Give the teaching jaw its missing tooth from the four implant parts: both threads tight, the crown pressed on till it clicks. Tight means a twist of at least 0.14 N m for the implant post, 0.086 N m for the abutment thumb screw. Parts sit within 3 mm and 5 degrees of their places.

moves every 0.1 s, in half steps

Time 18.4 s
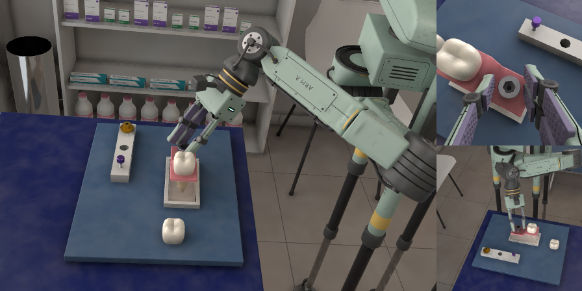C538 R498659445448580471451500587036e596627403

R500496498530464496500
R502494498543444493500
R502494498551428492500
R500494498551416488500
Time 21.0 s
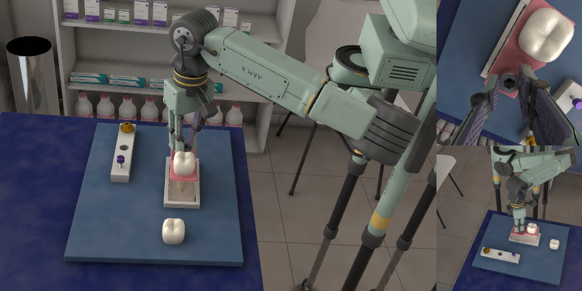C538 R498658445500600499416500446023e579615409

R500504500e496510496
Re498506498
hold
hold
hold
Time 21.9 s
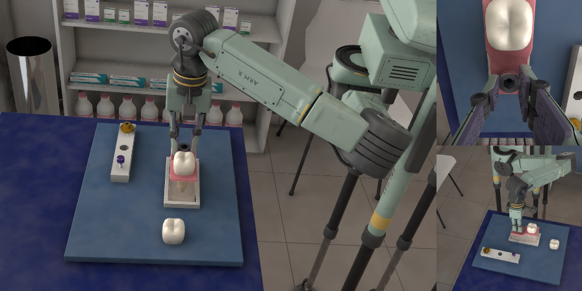C538 R498658445500600500400500508023e576620407

R500504500500620500500e500502500
R500504500500618498500e496504500
R500504500500616500500e500500500
R500504500500620500500e500504498
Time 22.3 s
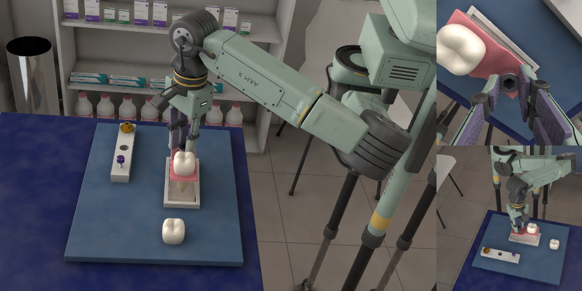C538 R498658445500600500440500580023e576621407

R500504500500622500500e502494502
R500504500500618500500
R500504500500616500500e500500500
R500504500498618500500e498502500
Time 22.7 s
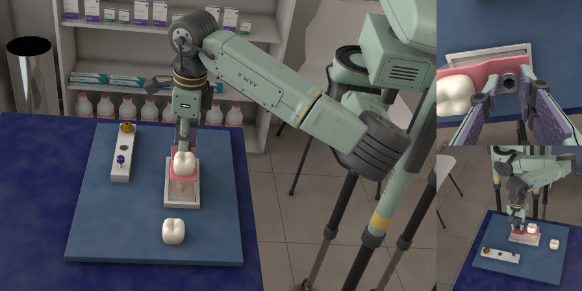C538 R498658445500600500521500598023e576621407

R500504500498620500500e504496500
R500504500500618500500e500500500
R500504500500620500500e504496500
R500504500500618500500e500500500
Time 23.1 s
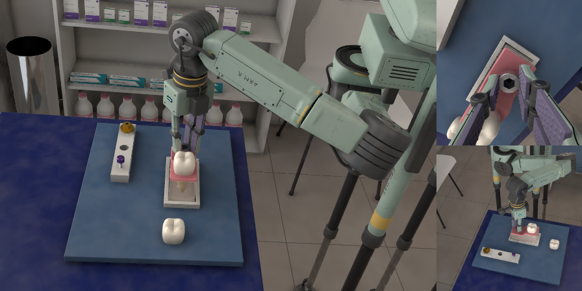C538 R498658445500600500588500547023e576621407

R500504500500618500500e500500500
R498504500500616500500e498506498
R498504500500618500500e498502500
R498504500500620500500e502498500
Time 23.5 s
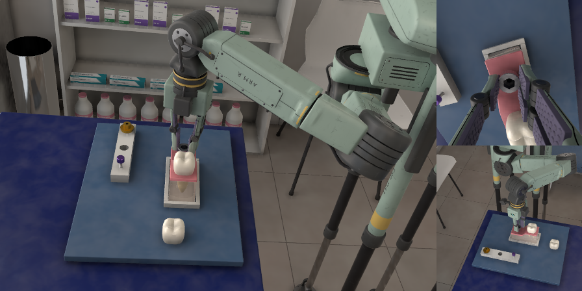C538 R498658445500600500594500466023e576621407

R498504500500618500500e502498500
R498504500500618500500e502498500
R498504500500618500500e500506498
R498504500500620500500e496514496
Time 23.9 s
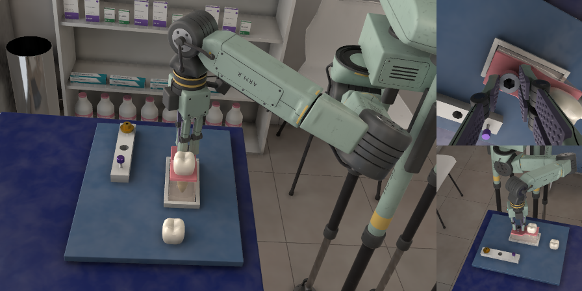C538 R498658445500600500535500406023e576621407

R498504500500616500500e498508498
R498504500500610500500
R500504500500572500500e496514496
R500504500500528500500
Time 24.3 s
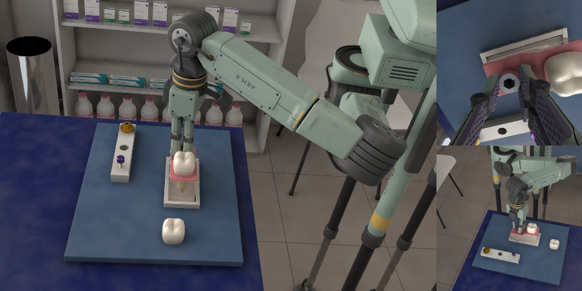C538 R497658445500600500473500404023e575623407

hold
hold
R498504500500500500510
R498504500500500500506
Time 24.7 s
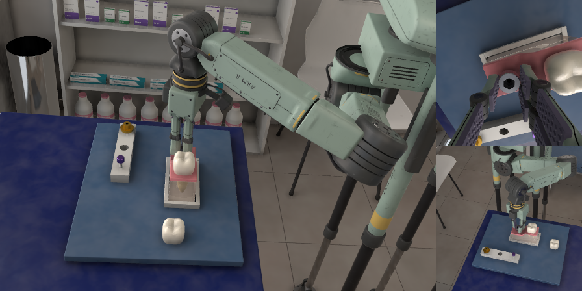C538 R497659445500600500472500404028e575623407

R500502500
hold
R500498500500496500500
R500498500500480500500
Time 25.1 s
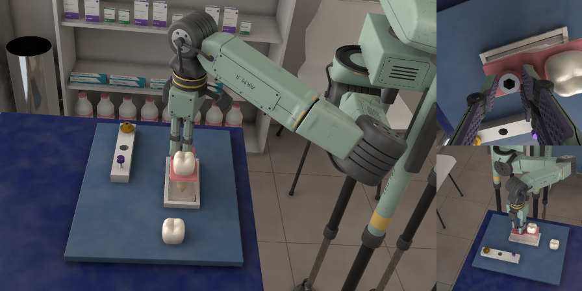C538 R497659445500600500475500403030e575623407

R500498500500458500503
R500498500500428500500
R500498500500402500500e517460511
R500500500500390500500
